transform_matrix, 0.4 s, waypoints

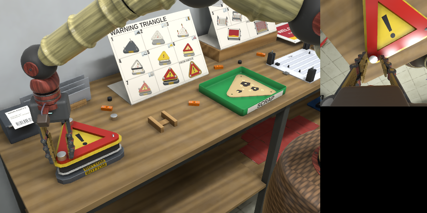R 585 496 97, -2 0 -100, -48 -88 1, 38. Base. Camera -140 688 709, 67 -50 -55, -60 -80 -1
matrix: 0.879 -0.477 -0.015 0.585 -0.477 -0.879 0.001 0.496 -0.014 0.006 -1.000 0.097; gripper: 0.038
base: 0.000 0.000 0.000

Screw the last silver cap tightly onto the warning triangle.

matrix: 0.905 -0.426 -0.013 0.599 -0.426 -0.905 0.002 0.476 -0.013 0.004 -1.000 0.127
